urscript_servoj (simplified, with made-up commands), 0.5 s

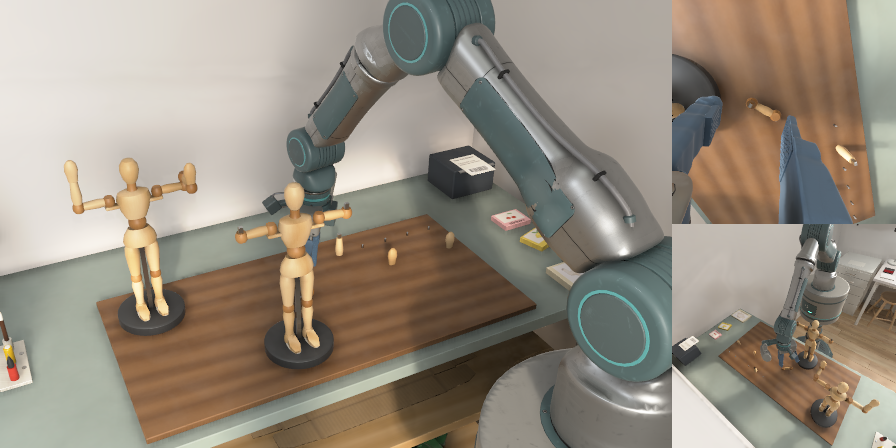R joints -23 52 88 0 32 134, 630 251 85, 12 5 -99, 92 -38 9, 72. Torso joints 269. Camera -488 465 844, 83 -20 -51, -23 -97 0
servoj([-0.3949, 0.9047, 1.5387, 0.0046, 0.5669, 2.3448])
rq_move(51)
set_torso([0.269])

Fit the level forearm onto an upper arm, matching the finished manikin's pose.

servoj([-0.4085, 0.9732, 1.4487, -0.0814, 0.6739, 2.6470])
